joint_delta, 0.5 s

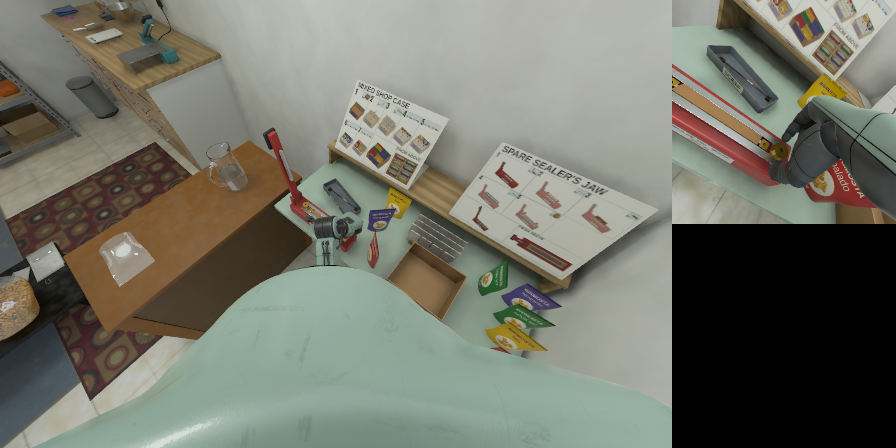R joints 4 -3 113 -25 -82 41, 525 -99 835, -1 0 -100, 68 -73 0, 27, tips 20 24 149, 19 88 150, 8 53 89, -13 48 80. Torso joints 680. Camera 97 -8 1645, 51 -6 -86, -12 -99 0

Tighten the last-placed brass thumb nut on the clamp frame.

R622480522767592061499t500500500i500499500m500500500r500500499
